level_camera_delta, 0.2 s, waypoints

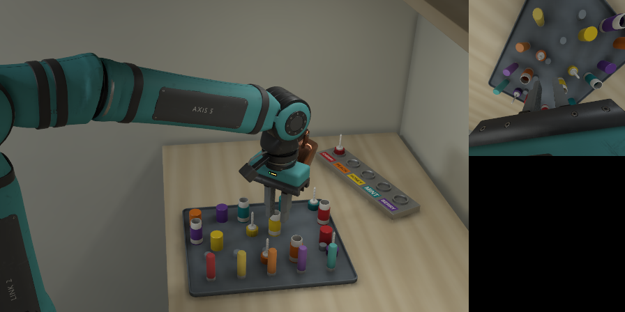R 87 726 1005, 0 100 0, -83 0 56, 22. Camera 823, 0 51 86, 100 0 0

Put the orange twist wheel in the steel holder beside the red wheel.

R482507465500496500500
